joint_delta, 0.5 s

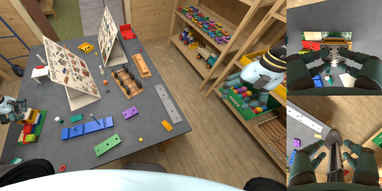R joints 108 78 -93 124 -74 101 -10, 364 -289 1128, -7 4 -100, -54 -84 0, 46, tips 19 -31 131, 19 31 131, -19 31 131, -19 -31 131. L joints 39 87 -67 65 -80 64 -11, 340 654 891, -1 1 -100, 97 25 -1, 16, tips 19 16 107, 19 -16 107, -19 -15 108, -19 15 108. Torso joints 776. Base. Head 4 56. Camera 124 7 1464, 56 4 -83, 7 -100 0

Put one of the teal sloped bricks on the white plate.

R499501499501499499500499t500500500i500500500m500500500r500500499 L507514507513500515502505t500503502i500498501m500496501r500504501 B500500500
